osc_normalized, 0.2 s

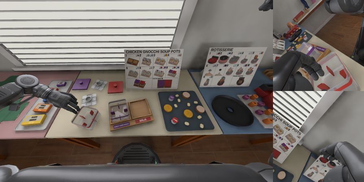R 389 -391 531, 0 0 -100, 100 0 0, 96, tips 15 -12 123, 21 106 124, 4 106 125, -13 107 122, -28 104 102. L 317 352 112, -6 -23 -97, 24 94 -24, 26, tips 15 -26 124, 24 -67 125, 6 -67 125, -10 -40 66, -21 -39 59. Base. Head -1 50. Camera 84 0 587, 62 -1 -79, -1 -100 0

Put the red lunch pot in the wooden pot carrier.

[-0.001, -0.002, 0.000, 0.000, 0.000, 0.000, -1.00, 0.000, 0.000, 0.000, 0.000, 0.000, 0.000, 0.000, 0.000, 0.000, 0.000, 0.000, 0.000, 0.000, 0.000, 0.000, 0.000, 0.001, -0.091, 0.000, 0.000, 0.000, 0.45, 0.000, 0.000, 0.000, 0.000, 0.000, 0.000, 0.000, 0.000, 0.000, 0.000, 0.000, 0.000, 0.000, 0.000, 0.000, 0.000, 0.000, 0.000, 0.000, 0.000]
